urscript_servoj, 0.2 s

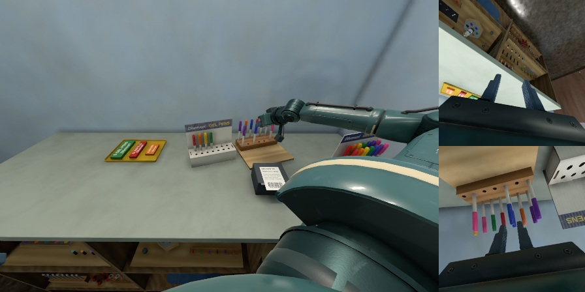R joints 68 105 -77 106 60 -36 43, 445 -609 176, 73 -30 -62, 38 93 -1, 23. L joints 120 60 -125 122 -103 59 -125, 467 244 139, 42 -7 -90, 17 99 0, 46. Torso joints 369. Base. Head -40 36. Camera 96 -56 493, 62 -52 -58, -64 -77 0
servoj([1.1945, 1.8239, -1.3423, 1.8441, 1.0474, -0.6324, 0.7439]) # right
rq_move(202) # right
servoj([2.0978, 1.0519, -2.1800, 2.1299, -1.7942, 1.0370, -2.1894]) # left
rq_move(149) # left
set_torso([0.369])
set_base([0.000, 0.000, 0.0000])
set_head([-0.6984, 0.6212])

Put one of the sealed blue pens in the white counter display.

servoj([1.1857, 1.7833, -1.3481, 1.7988, 1.0340, -0.6195, 0.7477]) # right
set_base([0.000, 0.000, 0.0004])
